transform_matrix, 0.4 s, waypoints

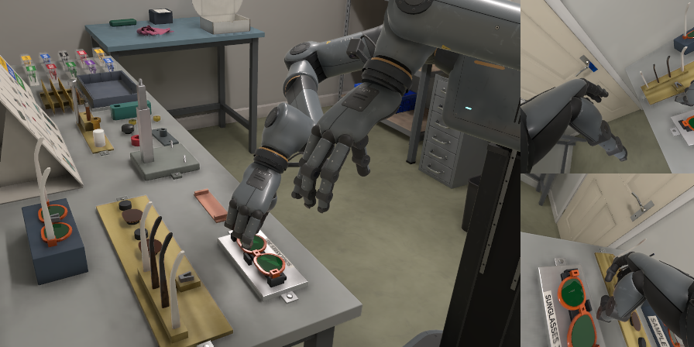R 570 -221 79, 15 -15 -98, 89 44 7, 15, tips 17 24 108, 26 67 109, 6 44 75, -13 40 67. L 582 -19 292, 0 0 -100, -100 0 0, 96, tips 17 13 122, 29 -106 123, 6 -107 125, -18 -107 121. Camera 1063 381 618, -58 -67 -46, -76 64 2
right matrix: -0.424 0.893 0.152 0.570 0.882 0.445 -0.153 -0.221 -0.204 0.070 -0.976 0.079; gripper: 0.015; thumb: 0.017 0.024 0.108; index: 0.026 0.067 0.109; middle: 0.006 0.044 0.075; ring: -0.013 0.040 0.067
left matrix: 0.001 -1.000 0.000 0.582 -1.000 -0.001 0.000 -0.019 0.000 0.000 -1.000 0.292; gripper: 0.096; thumb: 0.017 0.013 0.122; index: 0.029 -0.106 0.123; middle: 0.006 -0.107 0.125; ring: -0.018 -0.107 0.121

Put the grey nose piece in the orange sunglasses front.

right matrix: -0.632 0.731 0.257 0.608 0.715 0.678 -0.171 -0.234 -0.299 0.075 -0.951 0.085; gripper: 0.011; thumb: 0.018 0.026 0.107; index: 0.026 0.062 0.108; middle: 0.006 0.044 0.073; ring: -0.013 0.040 0.066
left matrix: 0.001 -1.000 -0.001 0.583 -1.000 -0.001 0.000 -0.019 0.000 0.001 -1.000 0.292
